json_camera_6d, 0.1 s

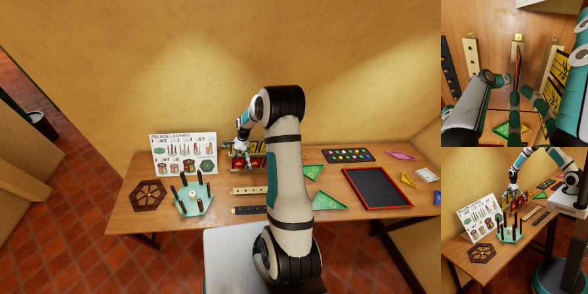R 119 47 997, 0 65 76, 72 -53 45, 22, tips 0 -19 147, 113 -36 129, 11 16 147, -11 16 147, -111 -37 130. Base. Camera 1816, 0 -64 -76
{"arm": {"position": [0.119, 0.047, 0.997], "rotation": [-0.693, -0.550, 0.466, 0.721, -0.529, 0.447], "gripper": 0.022, "thumb": [0.000, -0.019, 0.147], "index": [0.113, -0.036, 0.129], "middle": [0.011, 0.016, 0.147], "ring": [-0.011, 0.016, 0.147], "little": [-0.111, -0.037, 0.130]}, "base": [0.000, 0.000, 0.000]}

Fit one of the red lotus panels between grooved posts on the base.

{"arm": {"position": [0.119, 0.045, 0.999], "rotation": [-0.876, -0.367, 0.313, 0.482, -0.669, 0.565], "gripper": 0.022, "thumb": [0.000, -0.019, 0.146], "index": [0.113, -0.036, 0.129], "middle": [0.011, 0.015, 0.146], "ring": [-0.011, 0.016, 0.147], "little": [-0.113, -0.037, 0.129]}, "base": [0.000, 0.000, 0.000]}
